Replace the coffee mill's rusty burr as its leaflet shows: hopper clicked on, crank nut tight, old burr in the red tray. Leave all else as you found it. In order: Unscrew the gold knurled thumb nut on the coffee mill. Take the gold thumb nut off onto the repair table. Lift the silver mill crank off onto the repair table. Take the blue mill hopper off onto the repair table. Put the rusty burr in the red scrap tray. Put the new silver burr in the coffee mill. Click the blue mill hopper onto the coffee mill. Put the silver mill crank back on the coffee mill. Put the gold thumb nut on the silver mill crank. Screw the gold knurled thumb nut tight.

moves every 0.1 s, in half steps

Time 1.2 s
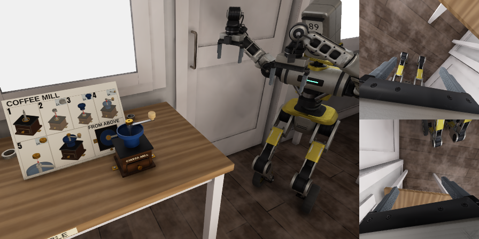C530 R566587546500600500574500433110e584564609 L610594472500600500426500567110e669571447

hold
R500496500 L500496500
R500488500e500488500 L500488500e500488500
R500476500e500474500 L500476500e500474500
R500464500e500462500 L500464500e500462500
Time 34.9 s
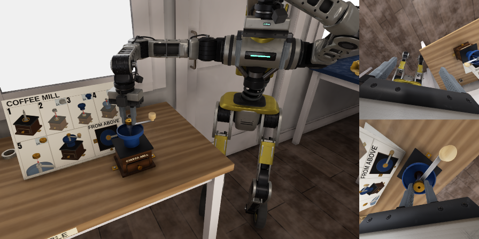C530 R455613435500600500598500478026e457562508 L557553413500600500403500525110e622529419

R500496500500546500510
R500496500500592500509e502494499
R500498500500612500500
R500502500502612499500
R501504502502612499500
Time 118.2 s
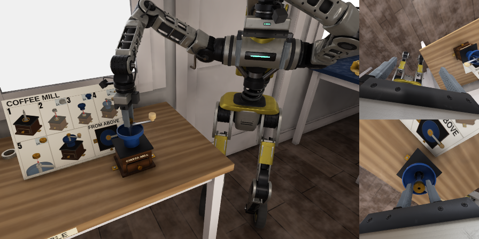C530 R455613436500600500503500600035e468527500 L557553413500600500403500525110e622530419

R500500500501390502500
R500500500501390502500
R500500500500388500500
R501500502500388500500
R501500502500390500500
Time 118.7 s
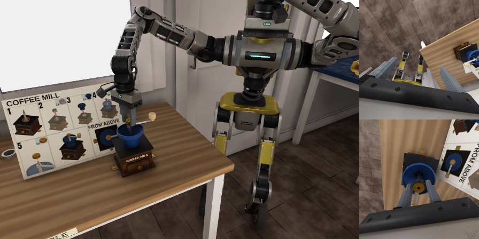C530 R455613436500600500416500555035e464533503 L557553413500600500403500525110e622530419

R502500499500390500500
R500500500500390500500
R500500500500390500500e491522508
R500500500501390502500
R500500500501390502500
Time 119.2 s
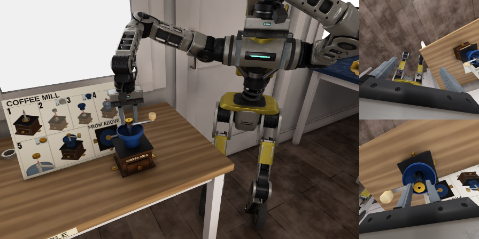C530 R455613436500600500409499458035e462538505 L557553413500600500403500525110e622530419

R500500500500390500500
R500500500500390500500
R500500500500390500500
R500500500500388500500
R500500500500388500500
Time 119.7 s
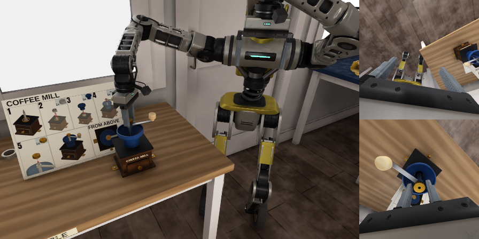C530 R455613436500600499488499401035e461541506 L557553413500600500403500525110e622530419

R500500500501390502500e495514503
R500498500501398502500
R500500500500434500500
R500500500
hold
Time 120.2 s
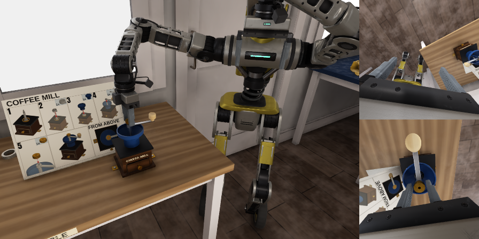C530 R455613436500600499555500417035e460543506 L557553413500600500403500525110e622530419

hold
R500500500500546500465
R500500500500592500500
R500500500500612500500
R499500503500614500500
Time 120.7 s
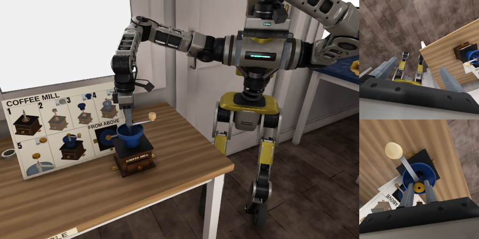C530 R455613435500600499505499400026e461541506 L558553413500600500403500525110e622530419

R499500503502614499500e502494499
R499500503502612499500
R499500503500612500500
R499500503500614500500
R499500503500614500500
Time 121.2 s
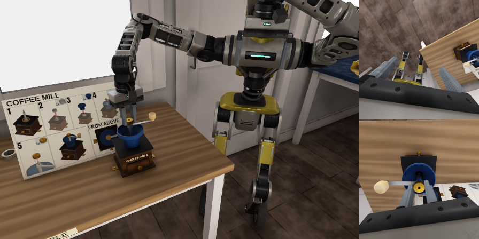C530 R455613435500600500416500445026e462538505 L557553413500600500403500525110e622530419

R499500503500614500500
R499500503500614500500
R499500503500614500500e505488497
R499500503500612500500
R501500502500612500500
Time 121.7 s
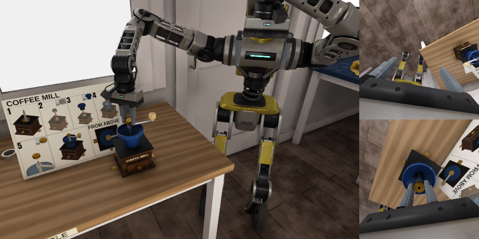C530 R455613435500600500410500544026e464534503 L557553413500600500403500525110e622530419

R501500502500614500500
R501500502499614498500
R501500502499612498500
R501500502499612498500
R501500502499614498500
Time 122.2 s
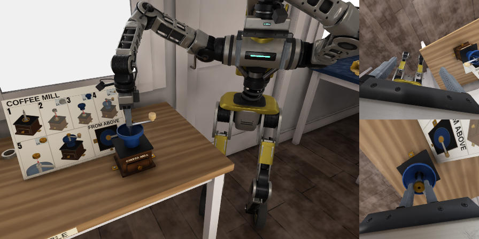C530 R455613436499600500493500600026e467528500 L557553413500600500403500525110e622530419

R501500502499614498500e515478486
R501500502499614498500
R501500502500612500500
R501500502500612500500
R501500502500614500500
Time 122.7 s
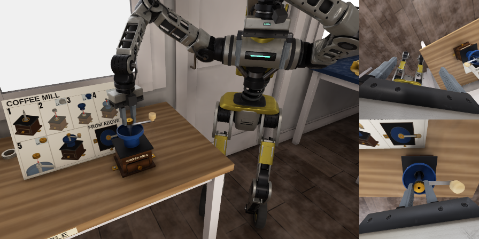C530 R455613436500600500582500557026e472521495 L557553413500600500403500525110e622530419

R501500502500614500500
R501500502500606500500e523480479
R501500502500566500500
R500500500500524500500
hold
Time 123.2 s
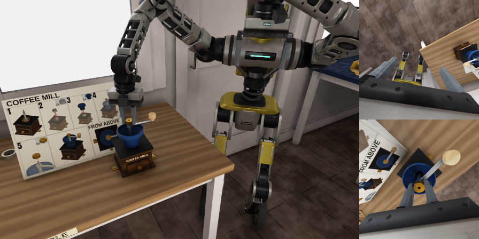C530 R455613436500600500599500488026e477517491 L557553413500600500403500525110e622530419

hold
R501500502500456500510
R501500502500414500509
R500500500500396500500
R499500498500394500500
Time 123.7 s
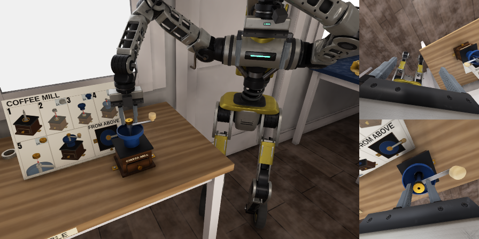C530 R455613436500600500596500528035e474520494 L557553413500600500403500525110e622530419

R499500498500394500500
R500500500500394500500
R500500500500394500500
R500500500501394502500
R500500500501394502500
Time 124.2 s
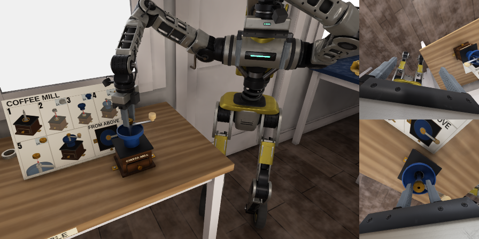C530 R455613436500600500521500598035e468527499 L557553413500600500403500525110e622530419

R500500500500394500500
R500500500500396500500
R500500500500396500500
R500500500500394500500
R500500500500394500500
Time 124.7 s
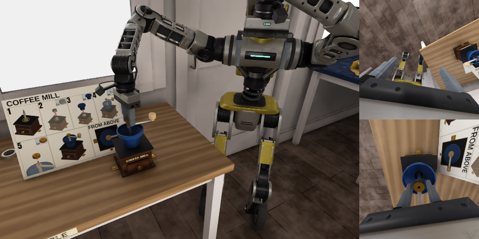C530 R455613436500600500431500572035e465532502 L557553413500600500403500525110e622530419

R500500500500394500500
R500500500500394500500
R500500500500394500500e490522511
R500500500500396500500
R500500500500396500500
